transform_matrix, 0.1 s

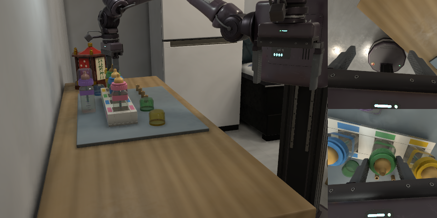R 344 -627 150, 0 0 -100, -33 -94 0, 55. L 501 104 230, 0 0 -100, 0 -100 0, 110. Base. Camera 1180 332 384, -73 -61 -30, -63 77 -3
right matrix: 0.944 -0.331 0.003 0.344 -0.331 -0.944 -0.002 -0.627 0.003 0.001 -1.000 0.150; gripper: 0.055
left matrix: 1.000 -0.001 -0.002 0.501 -0.001 -1.000 0.002 0.104 -0.002 -0.002 -1.000 0.230; gripper: 0.110
base: 0.000 0.000 0.000

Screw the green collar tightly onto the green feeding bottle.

right matrix: 0.678 -0.735 0.003 0.343 -0.735 -0.678 0.002 -0.628 0.001 -0.003 -1.000 0.147; gripper: 0.049
left matrix: 1.000 -0.001 -0.002 0.501 -0.001 -1.000 0.001 0.104 -0.002 -0.001 -1.000 0.230
